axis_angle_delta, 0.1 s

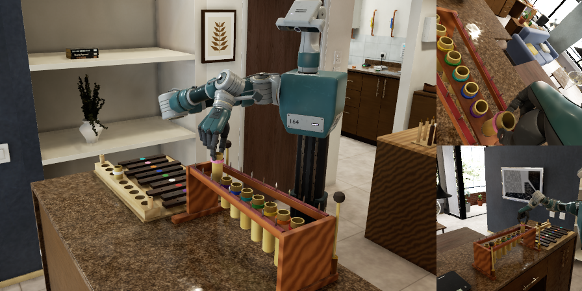R 481 -132 239, 1 0 -100, 100 1 1, 15, tips 15 26 124, 15 67 125, 6 44 63, -10 42 56, -22 42 51. Base. Camera 1519 431 663, -83 -45 -32, -48 88 1

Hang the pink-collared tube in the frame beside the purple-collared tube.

position: 0.0 -0.1 -0.6; gripper: 0.0; thumb: 0.1 1.2 -0.3; index: 0.2 -1.2 -0.3; ring: 0.0 0.0 0.0; little: 0.0 0.0 0.0
base: 0.0 0.0 0.0
